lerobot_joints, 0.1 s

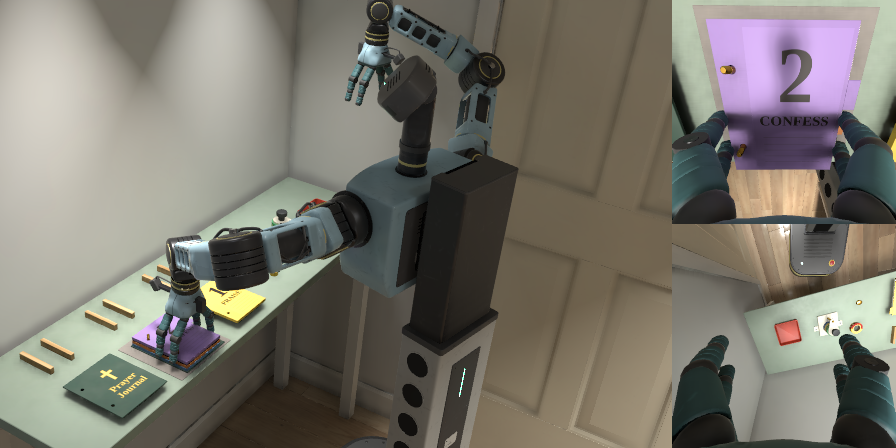R joints 149 49 -114 89 127 -114 -50, 406 -269 415, 0 0 -100, 0 100 0, 112, tips 19 -66 131, 19 66 131, -19 66 131, -19 -66 131. L joints 48 112 -73 132 -94 63 -52, 283 418 31, 1 0 -100, 24 -97 0, 111, tips 19 63 131, 19 -64 130, -19 -64 130, -19 63 131. Torso joints 644. Base. Camera -856 1266 1104, 58 -66 -48, -72 -69 8
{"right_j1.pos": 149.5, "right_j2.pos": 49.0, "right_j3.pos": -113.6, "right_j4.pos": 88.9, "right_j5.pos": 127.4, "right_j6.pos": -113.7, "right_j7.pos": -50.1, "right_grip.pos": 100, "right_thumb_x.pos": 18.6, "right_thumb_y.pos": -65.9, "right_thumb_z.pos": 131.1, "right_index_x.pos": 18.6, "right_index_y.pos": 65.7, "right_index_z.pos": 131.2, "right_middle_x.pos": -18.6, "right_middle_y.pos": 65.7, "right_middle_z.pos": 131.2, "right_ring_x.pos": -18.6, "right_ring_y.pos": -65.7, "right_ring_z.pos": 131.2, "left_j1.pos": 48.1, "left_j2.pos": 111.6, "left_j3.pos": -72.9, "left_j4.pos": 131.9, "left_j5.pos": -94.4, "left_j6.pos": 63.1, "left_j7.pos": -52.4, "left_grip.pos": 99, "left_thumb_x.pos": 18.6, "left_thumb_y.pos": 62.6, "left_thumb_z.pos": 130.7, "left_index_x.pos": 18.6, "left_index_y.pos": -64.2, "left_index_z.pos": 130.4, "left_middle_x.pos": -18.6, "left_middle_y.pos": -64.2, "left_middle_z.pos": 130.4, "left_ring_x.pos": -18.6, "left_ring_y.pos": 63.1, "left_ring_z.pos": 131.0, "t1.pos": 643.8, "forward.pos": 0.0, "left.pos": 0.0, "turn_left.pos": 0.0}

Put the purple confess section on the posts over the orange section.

{"right_j1.pos": 149.5, "right_j2.pos": 49.0, "right_j3.pos": -113.6, "right_j4.pos": 88.9, "right_j5.pos": 127.4, "right_j6.pos": -113.7, "right_j7.pos": -50.1, "right_grip.pos": 100, "right_thumb_x.pos": 18.6, "right_thumb_y.pos": -65.8, "right_thumb_z.pos": 131.2, "right_index_x.pos": 18.6, "right_index_y.pos": 65.7, "right_index_z.pos": 131.2, "right_middle_x.pos": -18.6, "right_middle_y.pos": 65.7, "right_middle_z.pos": 131.2, "right_ring_x.pos": -18.6, "right_ring_y.pos": -65.7, "right_ring_z.pos": 131.2, "left_j1.pos": 48.1, "left_j2.pos": 111.7, "left_j3.pos": -72.8, "left_j4.pos": 132.0, "left_j5.pos": -94.4, "left_j6.pos": 63.2, "left_j7.pos": -52.4, "left_grip.pos": 99, "left_thumb_x.pos": 18.6, "left_thumb_y.pos": 64.2, "left_thumb_z.pos": 130.7, "left_index_x.pos": 18.6, "left_index_y.pos": -64.7, "left_index_z.pos": 130.3, "left_middle_x.pos": -18.6, "left_middle_y.pos": -64.7, "left_middle_z.pos": 130.4, "left_ring_x.pos": -18.6, "left_ring_y.pos": 64.6, "left_ring_z.pos": 131.0, "t1.pos": 643.9, "forward.pos": 0.0, "left.pos": 0.0, "turn_left.pos": 0.0}
